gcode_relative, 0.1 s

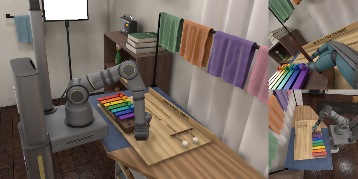R 399 -29 104, 0 99 -17, 100 -1 -1, 2, tips 13 28 105, 13 51 106, 5 34 55. Base. Camera -250 -1035 838, 46 77 -44, 87 -49 4

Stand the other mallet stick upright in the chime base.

G91 G1 X0.0 Y0.0 Z0.0 A0.0 B0.0 C0.0 S12.3
M100 (thumb) 0.0 -1.8 0.0
M100 (index) 0.0 1.3 0.0
M100 (middle) 0.0 1.0 1.6
